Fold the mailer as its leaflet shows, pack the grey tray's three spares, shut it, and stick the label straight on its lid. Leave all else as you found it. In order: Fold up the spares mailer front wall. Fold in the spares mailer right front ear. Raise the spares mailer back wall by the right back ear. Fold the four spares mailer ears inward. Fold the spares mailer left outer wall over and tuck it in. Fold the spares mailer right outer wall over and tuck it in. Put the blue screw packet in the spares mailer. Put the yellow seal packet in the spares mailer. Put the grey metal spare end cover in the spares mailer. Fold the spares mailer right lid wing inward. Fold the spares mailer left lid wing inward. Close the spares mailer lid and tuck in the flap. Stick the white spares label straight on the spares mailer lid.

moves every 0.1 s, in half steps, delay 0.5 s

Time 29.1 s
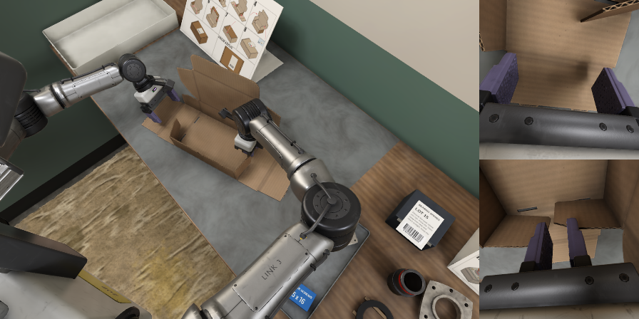C564 R508699360501600502550497586022e541631287 L435707405543587474448500415094e351660366

L538502458501500502500
L521504445503500505500
L503504440504500507500
L492504437504500511500e461496498
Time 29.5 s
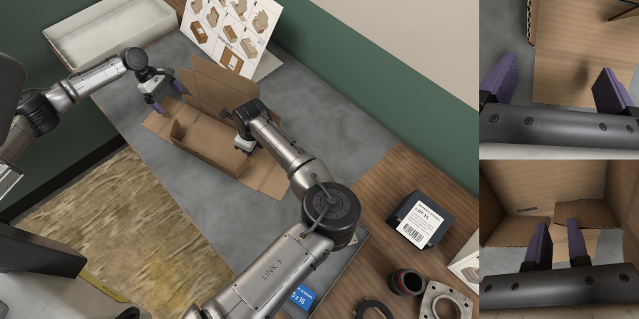C564 R508699360501600502550498586022e541631287 L444707411549582470448500415094e362660367

L500506442509500518500
L519508446514500524500
L546510452518500529500
L563510457518500534500
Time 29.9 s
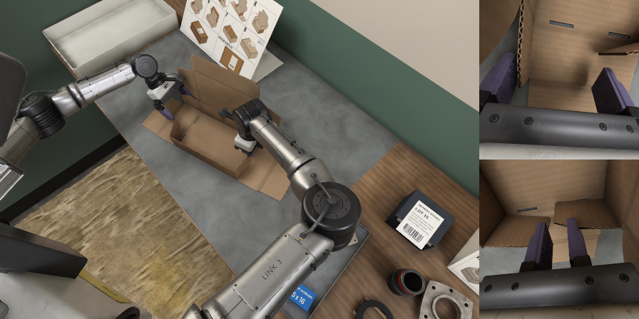C564 R508699360501600502550498586022e541631287 L448707401546584472448501415094e361662366

L576506459519502535500
L585504456519504531500
L570504458511506519500
L543508463
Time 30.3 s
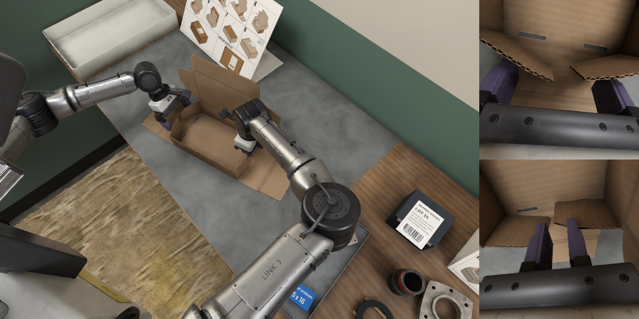C564 R508699360501600502550497586021e541631287 L451708392533592481449501414094e361660367

L515506458
L487504463
L480498486
L476500507
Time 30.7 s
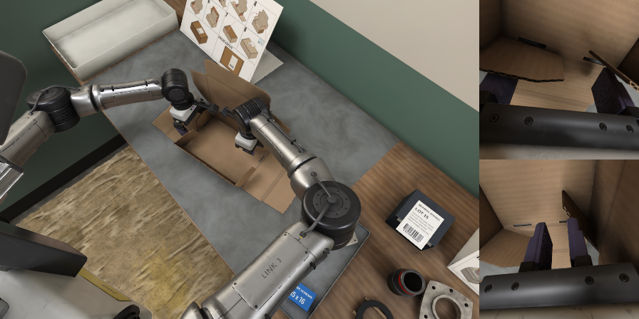C564 R509699360502600502551497586022e542631287 L465708387512599495451501413094e380657368

L458498535498500501500
L432494557499500503500
L411490570502500503500e436476510
L412490562503500505500
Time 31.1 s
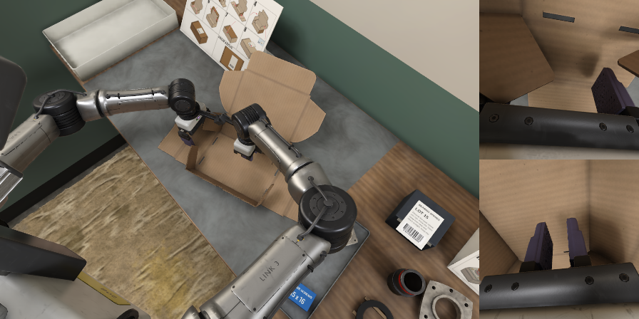C564 R507702358500600500550500586022e541633288 L464709381512599493448501415094e379658368

L444494536
L481500511501500502500
hold
hold
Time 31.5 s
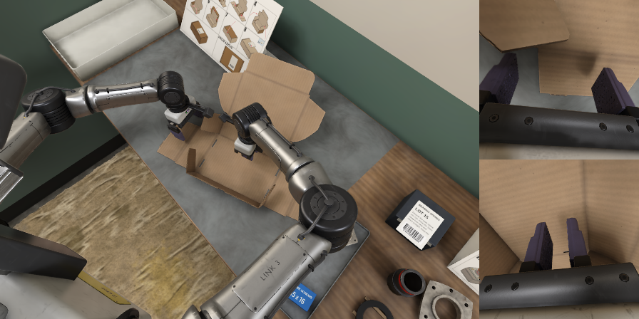C564 R507702358500600500550500586022e541633288 L449707393510599494448500415094e369655369

hold
hold
R511476507 L511466472506498499460
R523454514 L524434446512496497460
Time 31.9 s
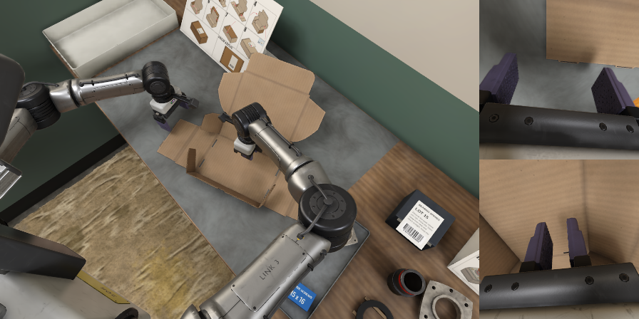C564 R507702358500600500550500586022e541633288 L445707396509599494448500415094e364654370

R533444520503500498500 L533420431517496497460
R539454518505500497500 L534432424515496498500
R547464521508498498500 L536450413514498496460
R554474524510496494500 L541468405514498496461
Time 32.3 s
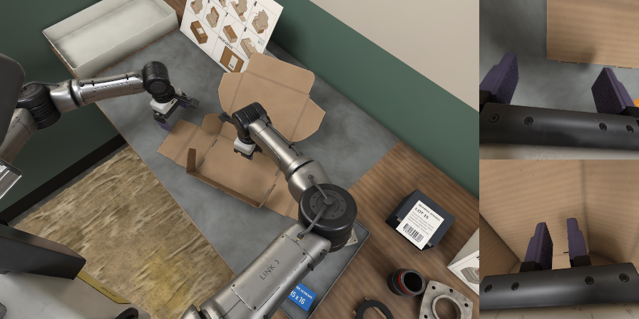C564 R508701358500600499550500586022e541632288 L445705394509599496448501414094e364653370

R559480525514496492500 L543482402512496497500
R562484526514496492500 L545484400512496497500
R563488523513496495500 L546490402512498497500e567504495
R559490521512498493500 L549494403514498496500
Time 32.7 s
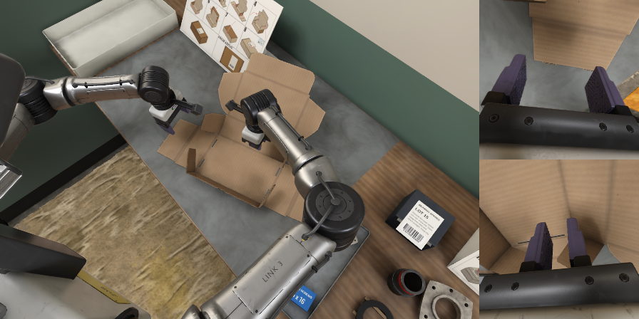C564 R517690363502600504549496587022e543627286 L453690376512599509451514414062e365649371

R558498512510498494500e511494484 L553500405512496497500
R554508500507498496500 L557504408512496497500
R546518491 L547514416516498495500
R535524488502500499500 L533524427519498493500
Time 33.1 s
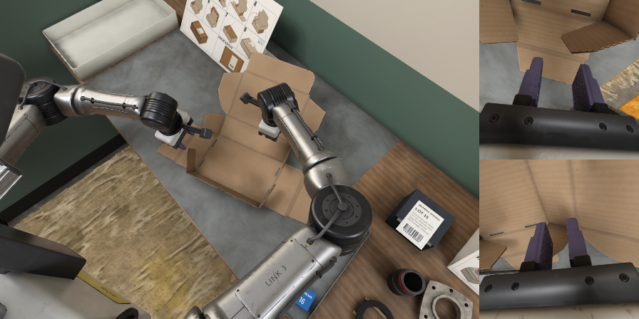C564 R530687368507599513546485587022e544626284 L462687355514597519453524415037e376651371

R520536486 L513546452521498492500
R507542484 L504562479520500490500
R499530491 L504568507
R498512497 L509562523505500497500
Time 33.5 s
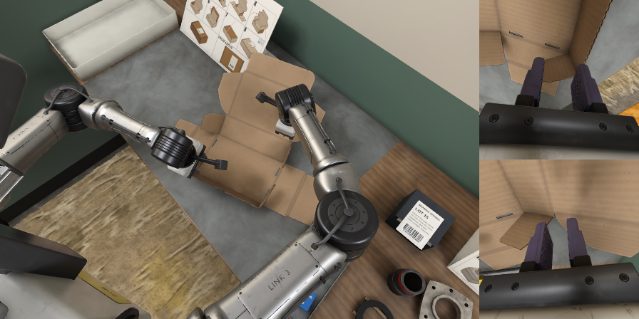C564 R541689368509598517545480587022e547626281 L473688337517594530456534417037e394654366

L509540518
L504514507
R500500500
hold
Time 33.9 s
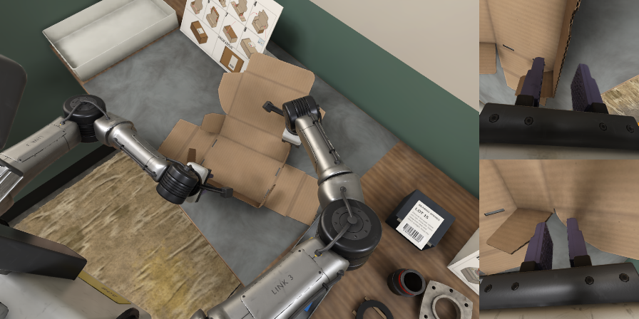C564 R542696366509598518545480587022e548630279 L474701333521589540459545421037e398660362

hold
hold
R501500502
R504500502
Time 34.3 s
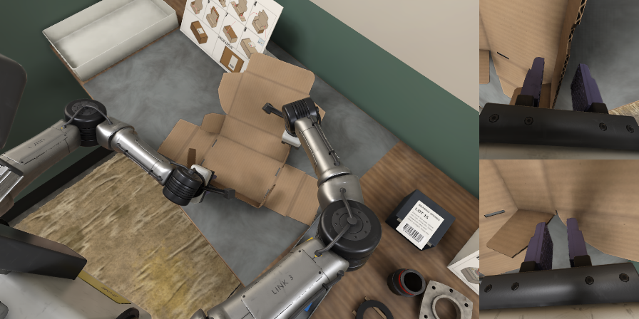C564 R542695366510598518545480587022e548630279 L475704335521589541459546421037e398662362

hold
hold
hold
L500500500500500500464
hold
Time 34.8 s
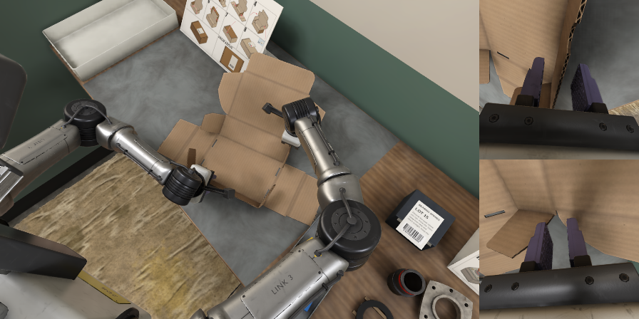C564 R542695366510598518545480587022e548630279 L475704335521589541459546421037e397662362

hold
hold
hold
hold
hold
